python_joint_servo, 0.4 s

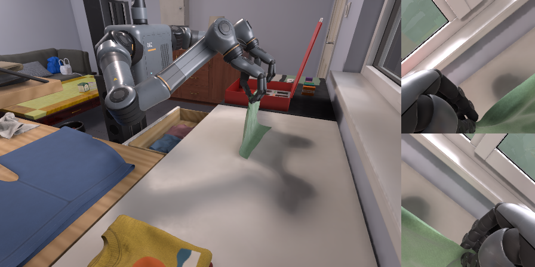R joints 40 51 -29 125 39 -96 56, 574 -169 967, 4 0 -100, 100 -3 4, 0, tips 16 46 120, 24 57 124, 6 57 124, -13 54 121. L joints 69 55 -60 121 50 -85 76, 580 58 967, 4 -1 -100, -100 3 -4, 0, tips 15 -45 120, 24 -56 124, 6 -56 124, -13 -51 121. Torso joints 553. Base. Camera 673 -876 1199, -33 82 -47, 93 37 0
right.servo_j([0.706, 0.888, -0.501, 2.176, 0.687, -1.683, 0.972])
right.gripper.move(0.000)
right.move_thumb(0.016, 0.046, 0.120)
right.move_index(0.024, 0.057, 0.124)
right.move_middle(0.006, 0.057, 0.124)
right.move_ring(-0.013, 0.054, 0.121)
left.servo_j([1.206, 0.965, -1.043, 2.104, 0.872, -1.489, 1.327])
left.gripper.move(0.000)
left.move_thumb(0.015, -0.045, 0.120)
left.move_index(0.024, -0.056, 0.124)
left.move_middle(0.006, -0.056, 0.124)
left.move_ring(-0.013, -0.051, 0.121)
torso.move(0.553)
base.move(0.000, 0.000, 0.000)

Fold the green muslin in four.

right.servo_j([0.619, 0.901, -0.496, 2.256, 0.690, -1.705, 1.002])
right.move_thumb(0.021, 0.071, 0.106)
right.move_index(0.024, 0.040, 0.116)
right.move_middle(0.006, 0.047, 0.120)
left.servo_j([1.151, 0.983, -1.058, 2.187, 0.863, -1.515, 1.371])
left.move_thumb(0.021, -0.072, 0.105)
left.move_index(0.022, -0.038, 0.116)
left.move_middle(0.006, -0.047, 0.119)
